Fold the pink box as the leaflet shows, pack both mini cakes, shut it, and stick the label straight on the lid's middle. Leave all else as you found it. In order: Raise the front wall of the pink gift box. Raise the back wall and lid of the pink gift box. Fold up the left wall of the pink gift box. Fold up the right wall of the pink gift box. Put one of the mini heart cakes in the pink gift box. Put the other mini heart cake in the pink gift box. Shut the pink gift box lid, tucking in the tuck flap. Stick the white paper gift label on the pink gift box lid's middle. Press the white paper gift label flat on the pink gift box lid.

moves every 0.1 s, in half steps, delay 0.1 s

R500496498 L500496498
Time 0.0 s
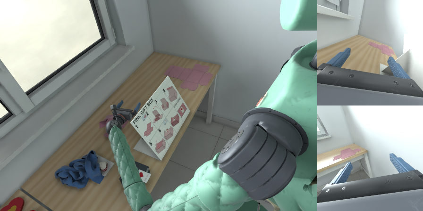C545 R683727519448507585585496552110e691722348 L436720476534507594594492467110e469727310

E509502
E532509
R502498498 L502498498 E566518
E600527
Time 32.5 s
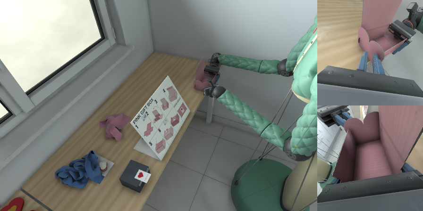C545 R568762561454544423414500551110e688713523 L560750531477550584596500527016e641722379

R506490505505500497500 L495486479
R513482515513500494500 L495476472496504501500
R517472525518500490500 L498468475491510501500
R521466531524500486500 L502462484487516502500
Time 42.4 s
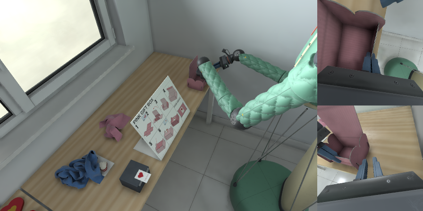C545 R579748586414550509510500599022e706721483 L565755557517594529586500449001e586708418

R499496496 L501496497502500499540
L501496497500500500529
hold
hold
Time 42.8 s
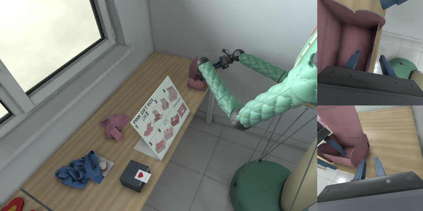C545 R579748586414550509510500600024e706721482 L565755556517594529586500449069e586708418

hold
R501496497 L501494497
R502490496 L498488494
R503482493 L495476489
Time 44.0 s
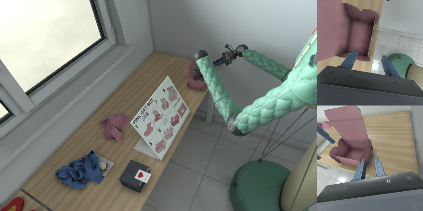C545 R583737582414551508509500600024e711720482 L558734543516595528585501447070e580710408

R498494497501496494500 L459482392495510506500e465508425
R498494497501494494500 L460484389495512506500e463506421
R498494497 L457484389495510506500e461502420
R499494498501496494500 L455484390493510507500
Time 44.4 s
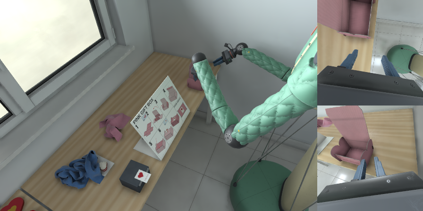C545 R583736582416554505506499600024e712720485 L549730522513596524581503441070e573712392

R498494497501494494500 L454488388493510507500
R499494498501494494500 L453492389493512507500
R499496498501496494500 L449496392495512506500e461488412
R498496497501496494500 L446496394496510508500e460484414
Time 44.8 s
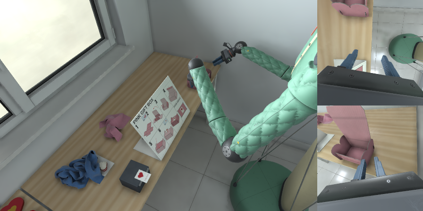C545 R582736582418557503502499600024e712719489 L540727500510598519576505435070e567712374

R498496497501494494500 L444498395496510508500e464482413
R499494498501494494500 L444502395493510507500e468480415
R497494499501496494500 L443502393493510507500e468476415
R499496498501496494500 L443500396495510506500e471474416
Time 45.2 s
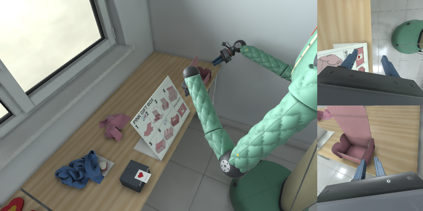C545 R582735582420560500499498600024e712718492 L528727479506599515571507429070e560708355

R498496497501496494500 L443500396496510508500e473470412
R499494498501494494500 L446500397496510508500e475466415
R497494499499494496500 L446502394493510507500e477464411
R499494498499496496500 L444500395495510506500
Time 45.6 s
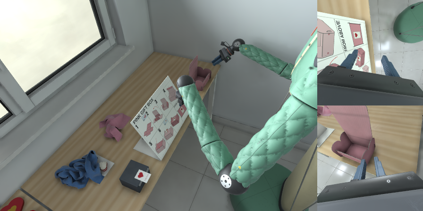C545 R581735582422563498496498600024e712718495 L518728461502599512566508425070e554703335

R499494498501496494500 L443500396496510508500
R499496498501494494500 L444500395494512509500
R499496498501494494500e486498519 L444500398494512509500
R499496498501496494500 L444500398495510506500
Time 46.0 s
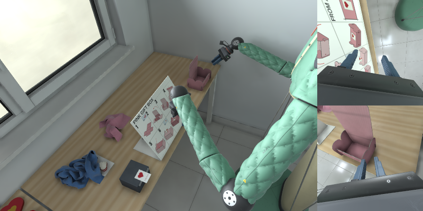C545 R580734582425566495492498600024e712717499 L505728437497600508558508419070e552694317

R499494498501496494500 L446502397495508506500e488446423
R500496500501496494500 L446500397493510507500e488442423
R500496500501494494500 L447500398494510509500e492442428
R500496500501494494500 L444498398496510508500
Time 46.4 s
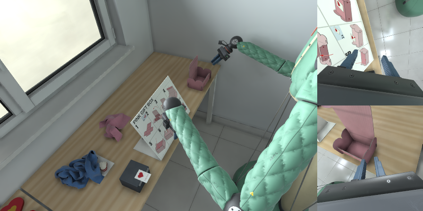C545 R580734582428569493488497599024e711717502 L493729416492600504552508415070e550683299

R500496500499496496500 L446500401496510508500
R500498500499496496500 L442498402496510508500
R500496500501496494500 L439500411495510506500
R501496502501494494500 L429498422494510509500
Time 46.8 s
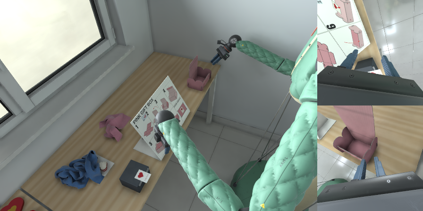C545 R579734582431572491485498599024e711716505 L481730395487599502545508411070e550670284

R499496503501494494500 L419500439494510509500
R499496503499496496500 L405498451494510509500
R500496500499496496500 L398498466496510508500
R500496500501494494500 L391498473494510509500e460496533
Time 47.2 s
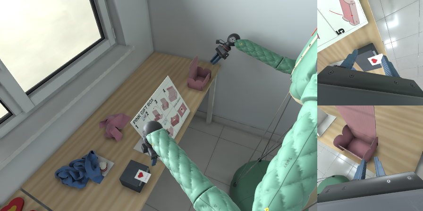C545 R579733582434575489481498598024e710715509 L464730382482598499538507408070e547663280

R500496500501494494500 L390500481494510509500
R501496502501496494500 L391502490494510509500
R503496501499496496500 L395508502494510509500
R501494502499496496500 L397516513494510509500
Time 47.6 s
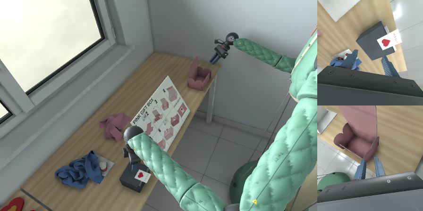C545 R578733582438577487478498597024e710714512 L440731377476597497531505405070e539663287

R501496502501496494500 L398522524494510509500
R500496500501494494500 L399526533496510508500
R500496500501494494500 L398528539496510508500
R501494502499496496500 L399528540495510511500
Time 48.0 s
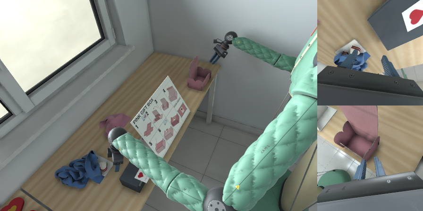C545 R578733582441580486474499597024e710712515 L419736381472596496524503403070e530668302

R503496501499496496500 L413524536495510511500e453506598
R502496499499496496500 L428520530496508508500e457500588
L450510520496504505500
L471506515498504504500
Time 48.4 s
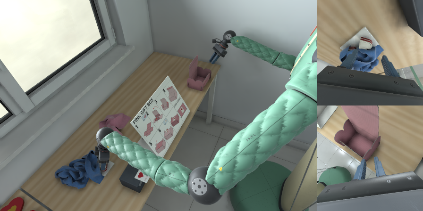C545 R577732582445582484471500596024e709711518 L400742388466594495518501402070e522669320

L487500509
R503496501500498500500 L496498505
hold
hold
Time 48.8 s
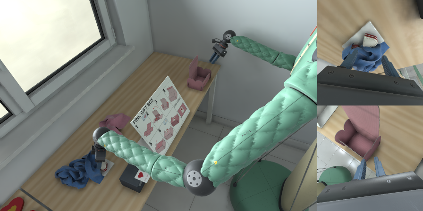C545 R577732582445582483471500596024e709711519 L395744390465594494516500401070e519669325

R503500501
hold
hold
R504500502 L504494502
R505500504
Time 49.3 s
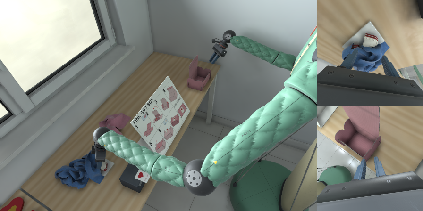C545 R577732582445582483470500596024e709711519 L395744390465593494516500401070e519669325

hold
hold
hold
L504508502
L505520504
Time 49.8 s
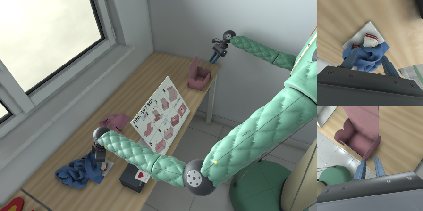C545 R578732582445582483470500596024e709711519 L395744390465593494516500401070e519669325

L506538505
L505548507
L505552507
L504542502499502503500
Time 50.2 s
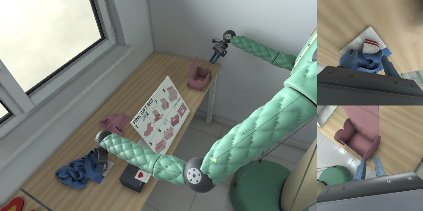C545 R578732582445582483470500596024e709711519 L396753391465594494516500401070e520672329

L504528502
L504516499
L501502502
hold
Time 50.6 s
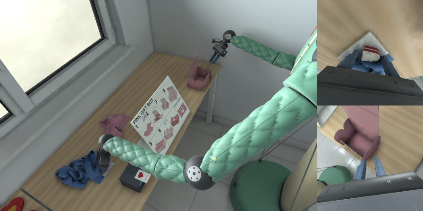C545 R578732582445582483470500596024e709711519 L396759392464593495515500401070e521674332

hold
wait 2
L503496498500500500472
hold
hold
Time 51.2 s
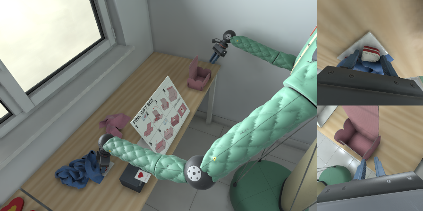C545 R578732582445582483470500596024e709711519 L396759392464593495515500401053e521674332

hold
hold
hold
hold
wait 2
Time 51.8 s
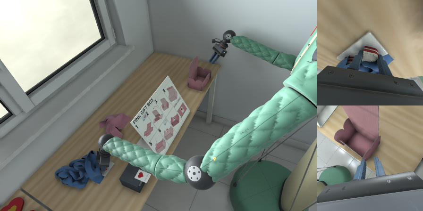C545 R578732582445582483470500596024e709711519 L396759392464593495515500401043e521674332

L502494499
L502490499
L502472499
L504454499
L517434496502500499500
L534428489501502497500e503482454
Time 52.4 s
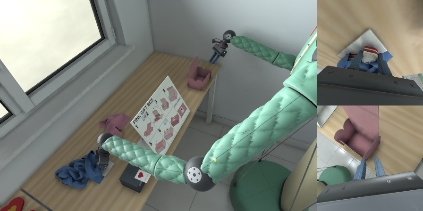C545 R578732582445582483470500596024e709711519 L396755391464593495515500401043e521673330

L557428477500504500500e516482428
L579442470500506500500e529484415
L594452464502508499500
L602456461502508499500
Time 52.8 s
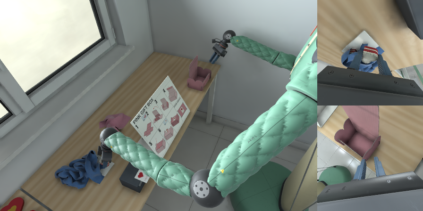C545 R578732582445582483470500596024e709711519 L406742388464593496513500401043e525669313

L603460463502508499500
L603462466502508499500
L606466473500508500500
L608472484499508498500e531462432
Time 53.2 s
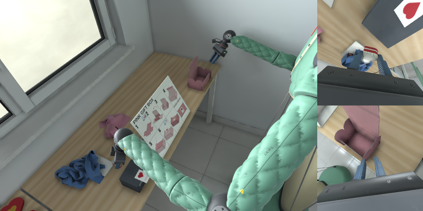C545 R578732582445582483470500596024e709711519 L426734380464593499507501400043e534663292

L614480499501508497500e527468445
L613488512502508499500e526478457
L615496522502508499500e526490467
L613496526500508500500e522492475
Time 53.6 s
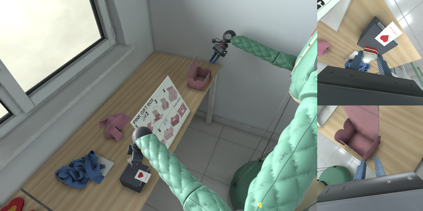C545 R578732582445582483470500596024e709711519 L448730379464593501501501400043e541655278

L609496534502508499500
L600494543502508499500
L588494561501508497500
L577496580499508498500
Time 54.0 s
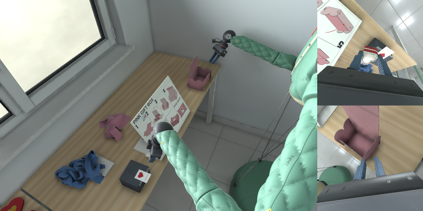C545 R578732582445582483470500596024e709711519 L470729385464593503496502400043e546654273

L565496594500508500500
L561496602500508500500
L556494602502508499500
L557492604502508499500e490566577
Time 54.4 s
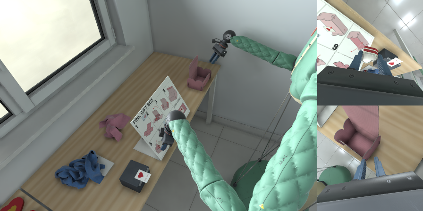C545 R578732582446582483470500596024e708711520 L483729403465593505490502401043e546666282

L557494599500508500500e490560580
L557494599501508502500e490560584
L558494601501508502500e494560587
L557494604502508499500e494558594
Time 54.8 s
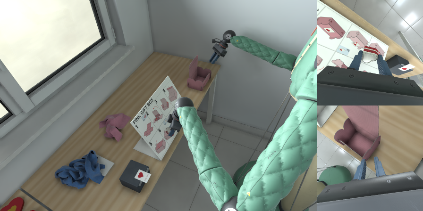C545 R578732582445582483470500596024e709711519 L495728424466594508484502401043e545678297

L557494604502508499500e497554597
L558494601502508499500e497550597
L557494599501508502500e498546599
L557494599500508500500e499540600
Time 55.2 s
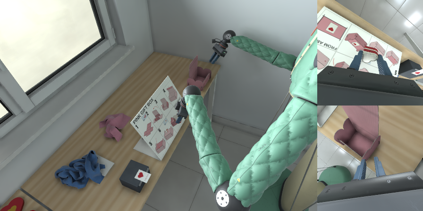C545 R578733583445582483470500596024e709711519 L506728445466594510479503402043e545689315

L555494601500508500500e500536602
L555494598502508499500e502532601
L557494599503508501500e506532603
L558494601503508501500e507528605
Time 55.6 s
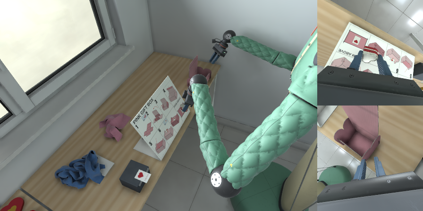C545 R578733583445582483470500596024e709711519 L518727466467594512473503404043e545697335

L556494602503508501500e508522606
L557494599502508499500e510518605
L554496599500508500500e512514606
L554496599500508500500e512512606
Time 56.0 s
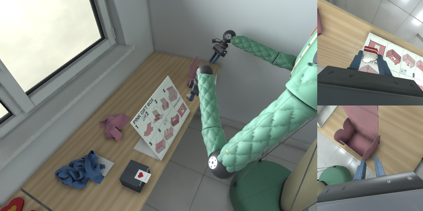C545 R578732583445582483470500596024e709711519 L529726487468593515468504405043e547702355

L548496601503508501500e512506606
L544500603503508501500e515502606
L537504603502508499500e514496605
L537506606502508499500e515492606
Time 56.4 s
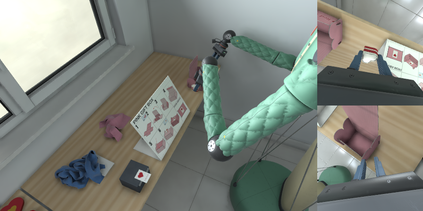C545 R578733583445582483470500596024e709711519 L539727508468593517463504407043e550703376

L532506607502508499500
L533504608503508501500
L534506605503508501500
L536504609503508501500e521476607
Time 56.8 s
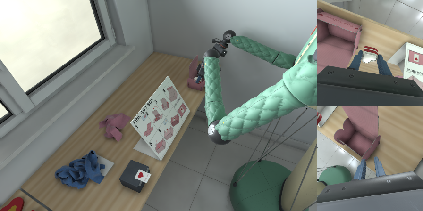C545 R578733583445582483470500596024e709711519 L546729530470594519458504409043e554702396

L533504608502508499500
L532504607503508501500
L532506602503508501500
L530504593503508501500
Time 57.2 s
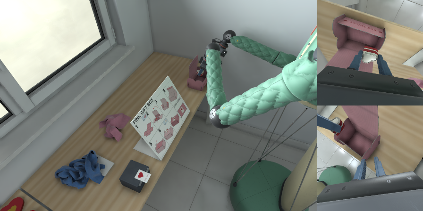C545 R578733583445582483470500596024e709711519 L552730550471593521454505411043e560697417

L522502567500506500500e520468574
L514500541500504500500e511476551
L505496518e504484531
L505496507
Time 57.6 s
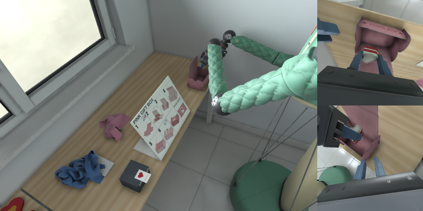C545 R578733583445582483470500596024e709711519 L558732568471593522450505414043e564692430

L500496500
hold
hold
hold
